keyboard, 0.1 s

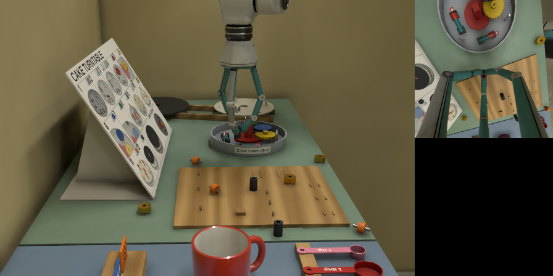R 67 367 1052, 0 100 -1, 63 -1 -78, 10, tips 0 -11 199, 9 5 199, -12 7 199. Base. Camera 459, 0 35 94, 100 1 0

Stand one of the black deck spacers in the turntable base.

> a6 w22 q5 x10
